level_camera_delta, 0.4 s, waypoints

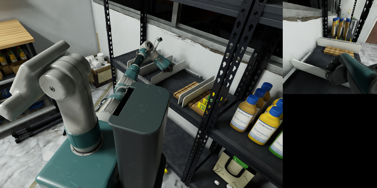R 201 631 1024, 46 83 32, 62 -4 -78, 0, tips 14 38 124, 24 52 125, 5 52 124, -10 43 56, -22 42 51. Base. Camera 1360, 1 64 77, 100 -1 0

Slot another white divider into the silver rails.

R501504501499500502500t501515495i498494497m500493496r500499500l501500500 B500500500
